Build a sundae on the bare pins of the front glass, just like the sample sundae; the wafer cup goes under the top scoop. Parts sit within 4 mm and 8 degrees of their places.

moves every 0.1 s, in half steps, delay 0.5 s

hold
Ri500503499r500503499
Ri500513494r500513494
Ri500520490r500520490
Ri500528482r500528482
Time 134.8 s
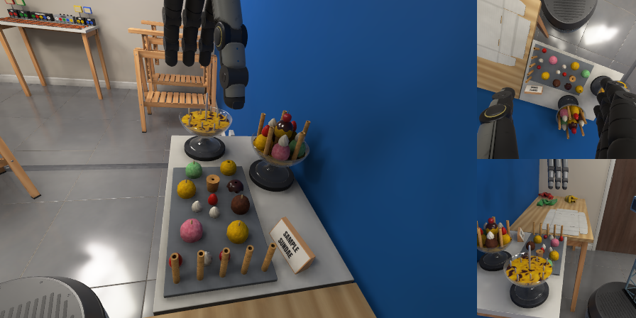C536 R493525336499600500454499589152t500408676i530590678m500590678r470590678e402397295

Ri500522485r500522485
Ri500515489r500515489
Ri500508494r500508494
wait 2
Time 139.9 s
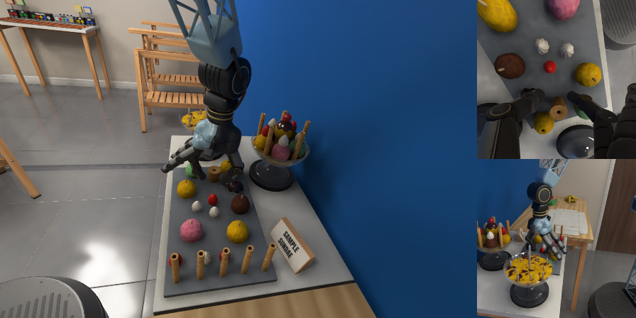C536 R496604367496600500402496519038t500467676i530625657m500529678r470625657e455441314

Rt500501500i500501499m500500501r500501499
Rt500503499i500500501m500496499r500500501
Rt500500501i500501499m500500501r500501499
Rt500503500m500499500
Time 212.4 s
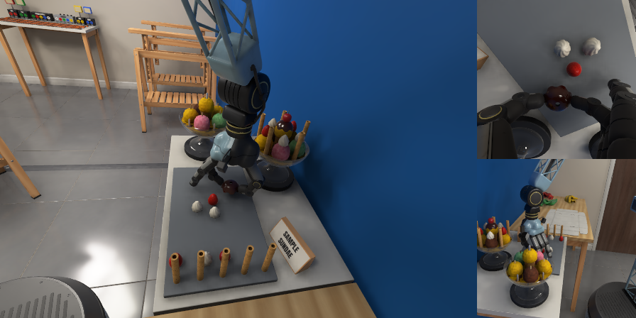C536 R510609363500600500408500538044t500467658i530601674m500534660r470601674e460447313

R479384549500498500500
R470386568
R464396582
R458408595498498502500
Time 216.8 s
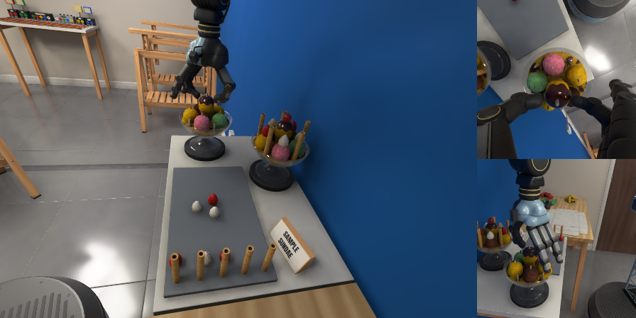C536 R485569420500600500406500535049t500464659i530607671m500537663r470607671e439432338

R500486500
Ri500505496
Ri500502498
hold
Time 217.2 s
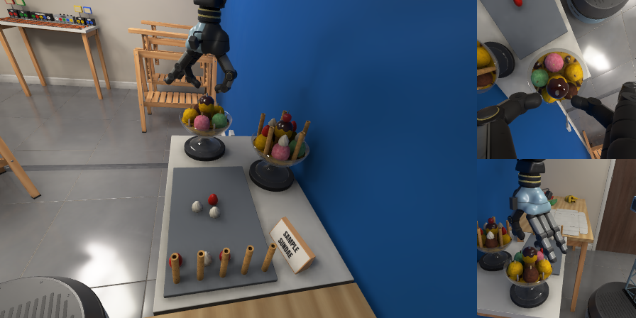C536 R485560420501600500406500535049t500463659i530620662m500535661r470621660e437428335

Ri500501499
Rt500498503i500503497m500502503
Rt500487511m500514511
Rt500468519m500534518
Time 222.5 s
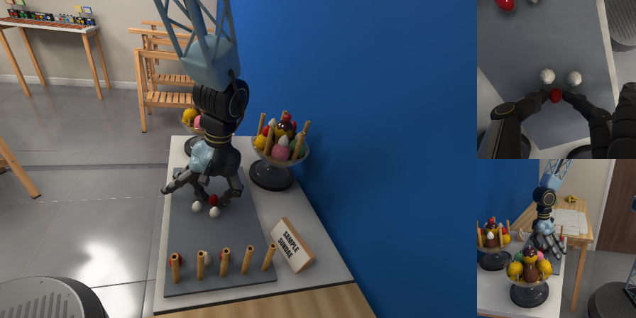C536 R498610353499600500403499525025t500473676i530621661m500521678r470619662e458443307

R499460504i500492506r500493505
R499440510i500492505m500487496r500492505
R498416530500502500500i500493505r500492505
R496398554500504500500
R494390580500508502500i500496502r500493504
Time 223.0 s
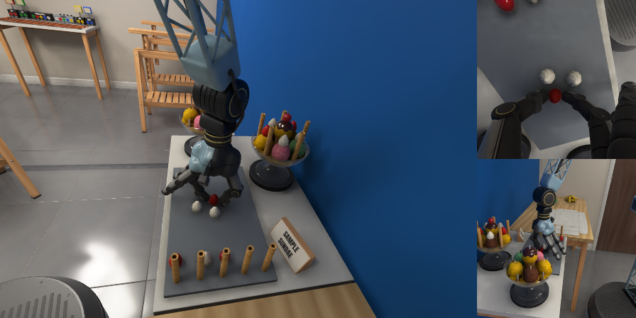C536 R498610353499600500403499525021t500474676i530617664m500519677r470617664e458442307

R494394596500510502500i500501500m500486495
R494402608500510502500
R493410614500510500500i500498501r500497502
R490418620500512500500
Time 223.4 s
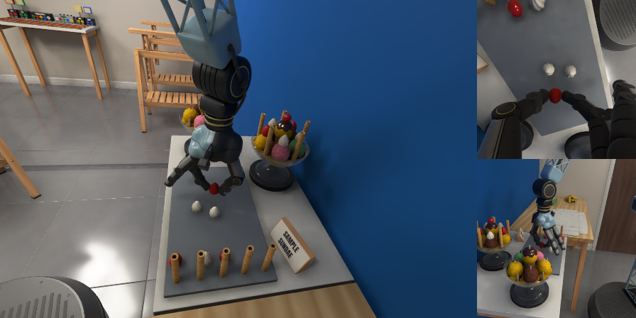C536 R498599356499600501403499525021t500474676i530607670m500519677r470607670e453435305

R490422622500512500500
R491430626500512500500i500497501r500500499
R493438630500510500500
R491452630500510500500i500497501r500500499
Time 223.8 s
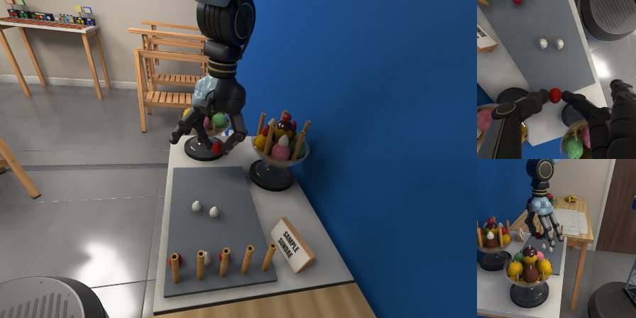C536 R497580371499600501405499530021t500474676i530605672m500519678r470601674e444427310

R492470626500508500500i500496502r500496501
R492498606i500495502r500495502
R494528580502502498500
R497542546502502498500
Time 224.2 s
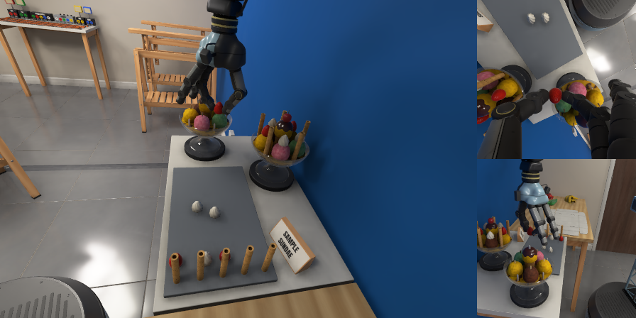C536 R495563395499600500407499538021t500474676i530603673m500519678r470599675e440425322

R499538520
R501524504
hold
hold
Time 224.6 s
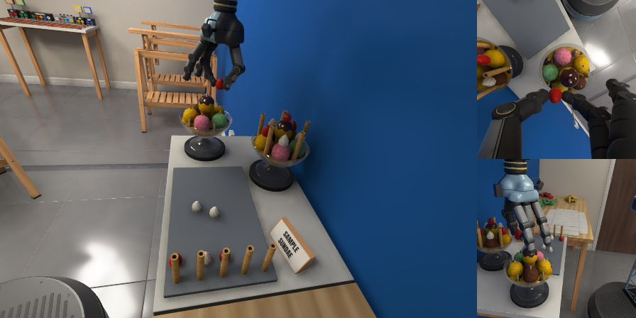C536 R493555423498600500410499544021t500474676i530598675m500519678r470596675e440431336

R500500500
hold
R500502500
R500508500
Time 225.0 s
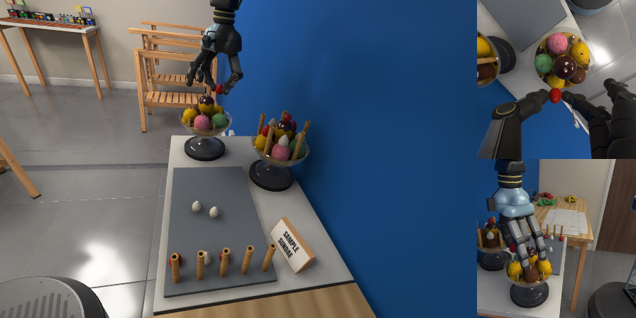C536 R493562429499600500411499545021t500474676i530595676m500519678r470595676e441437342

R498520500
R498532502
R498538502
R500534502
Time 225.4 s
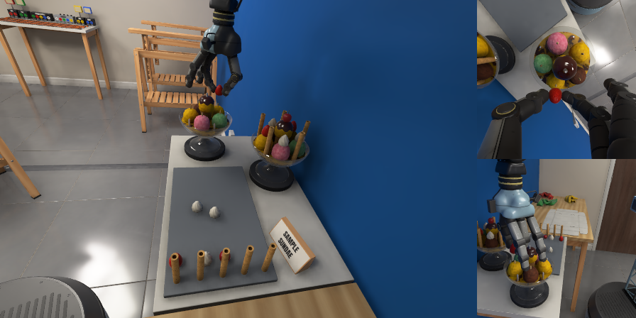C536 R493562429499600501410499545021t500474676i530595676m500519678r470595676e442437342

R500528500
R500520500
R500516500
R500510500
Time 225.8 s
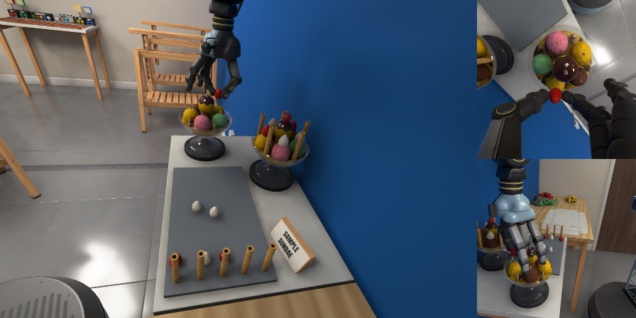C536 R493566429499600500410499545021t500474676i530595676m500519678r470595676e442438343

hold
hold
hold
Rt500505499m500493498
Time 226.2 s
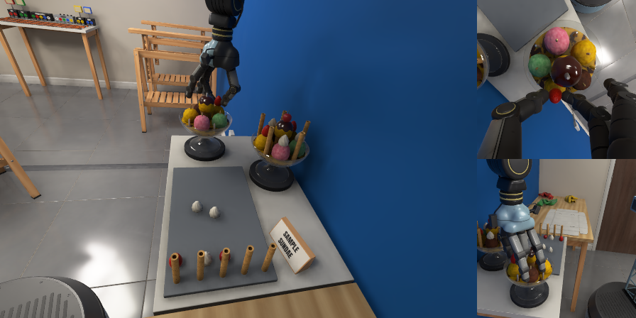C536 R492572430499600500411499545021t500474676i530595676m500519678r470595676e444441344

R500500500t500499500m500499500
R500498500m500501500
Rt500499500
R500496498t500499500m500501500
R500492500t500499500
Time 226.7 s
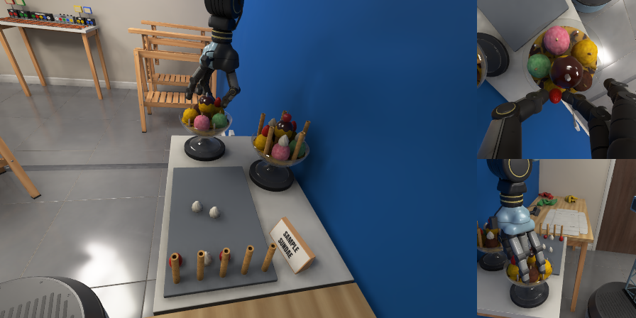C536 R492573430499600501410499545021t500474676i530595676m500519678r470595676e444442345

R500482500t500495500i500502499m500505500r500502499
R500470498t500491500i500515492m500511500r500515492
R500446488t500489500i500517491m500514500r500520489
R498428471t500491500i500516490m500512500r500517490
R497424441t500495500i500516489r500514490
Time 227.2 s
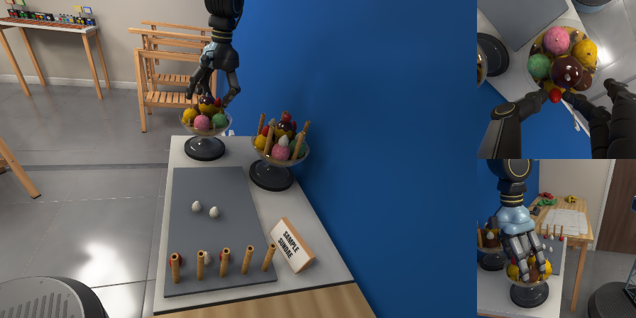C536 R492573430499600501410499545025t500473676i530595676m500521678r470595676e444442344

R495438408t500499500i500513490r500512491
R495464382500504502500
R495490370500512502500i500504497r500506495
R493514370498528502500i500504497
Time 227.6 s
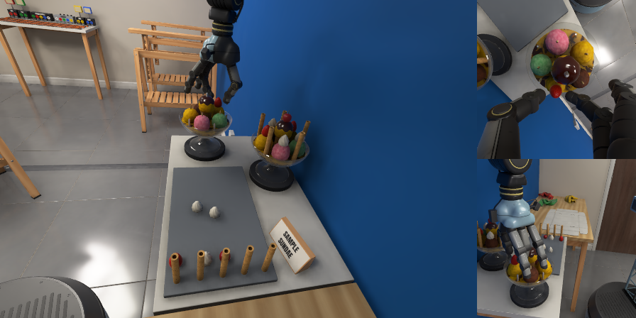C536 R493569429499600501410499545036t500467676i530603672m500527678r470602673e442438342

R494530374498544502500i500503497
R494544380500558502500r500501499
R495556384500570500500
R496564388500578500500i500503497
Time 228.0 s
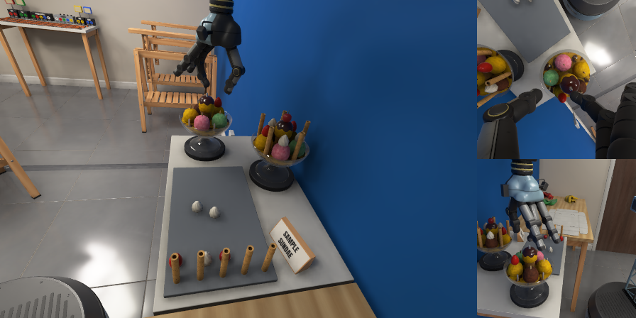C536 R492554413500600501411499545052t500461676i530622660m500537678r470622659e437425329

R493568396500580500500
R495576400500578502500
R496582404498574500500
R497586413498564500500
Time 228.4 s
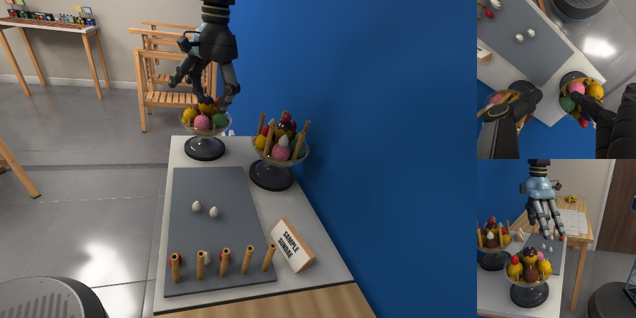C536 R490558390499600501423499563052t500461676i530624658m500537678r470624657e432418318

R495586424500552500500
R497578439500534500500
R499566455500520500500
R500546476
